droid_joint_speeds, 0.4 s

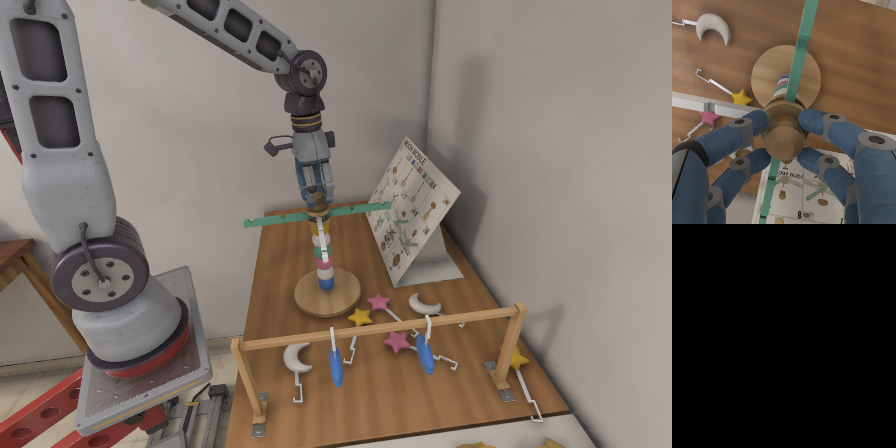R joints -7 6 121 -1 53 -75, 696 47 1042, 0 -2 -100, 12 99 -2, 23, tips 19 -19 146, 18 20 146, -18 19 146, -18 -19 147. Torso joints 387. Base. Camera 457 -575 1382, 35 77 -53, 89 -45 -8

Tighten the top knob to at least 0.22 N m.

[0.01, 0.00, 0.00, 0.02, 0.00, -2.14, 0.82, 0.000, 0.000, 0.000, 0.000, 0.000, 0.000, 0.000, 0.000, 0.000, 0.000, 0.000, 0.000, 0.000, 0.000, 0.000, 0.000]
